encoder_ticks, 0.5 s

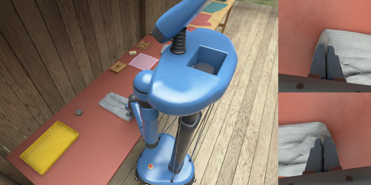R joints -37 -15 128 -6 -105 -55, 319 -68 879, 18 0 -98, -98 0 -18, 7. L joints -36 -15 128 -6 -105 -56, 319 71 878, 18 0 -98, 98 0 18, 6. Torso joints 704. Base. Camera -230 745 2055, 39 -57 -73, -85 -53 -3
1632,1877,3507,1975,854,1417,7,1637,1873,3507,1975,859,1411,6,704,0,0,2048

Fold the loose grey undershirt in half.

1659,1925,3541,1933,849,1368,7,1659,1924,3539,1930,847,1366,7,704,0,0,2048
